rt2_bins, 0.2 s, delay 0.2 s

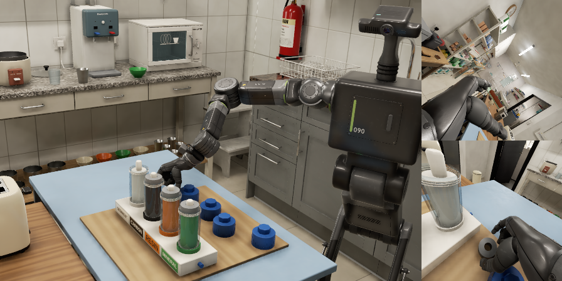R 405 -577 867, 36 -1 -93, -4 -100 0, 43, tips 15 8 124, 15 87 126, 7 44 74, -10 40 66, -22 39 60. L 516 218 1237, 31 -94 16, -94 -33 -5, 96, tips 15 12 123, 21 -106 124, 4 -106 125, -13 -107 122, -28 -104 102. Base. Camera 1593 293 1610, -81 -48 -35, -52 85 4

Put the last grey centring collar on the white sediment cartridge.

0 128 128 127 128 128 128 168 128 129 128 128 126 128 128 128 128 128 128 128 128 128 128 128 128 128 128 128 128 0 128 128 128 128 128 128 128 128 128 128 128 128 128 128 128 128 128 128
